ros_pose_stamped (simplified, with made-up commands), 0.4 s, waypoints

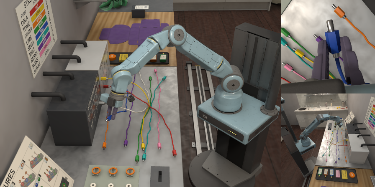R 698 -186 169, 41 8 -91, 18 -98 0, 16. Base. Camera 1356 788 1128, -53 -62 -58, -74 67 -3
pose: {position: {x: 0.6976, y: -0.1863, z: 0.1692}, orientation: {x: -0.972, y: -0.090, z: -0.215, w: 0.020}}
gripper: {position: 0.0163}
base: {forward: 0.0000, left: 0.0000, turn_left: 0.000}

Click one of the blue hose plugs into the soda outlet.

pose: {position: {x: 0.6181, y: -0.2653, z: 0.1685}, orientation: {x: -0.968, y: 0.128, z: -0.213, w: -0.029}}
gripper: {position: 0.0004}
base: {forward: -0.0001, left: -0.0001, turn_left: 0.000}
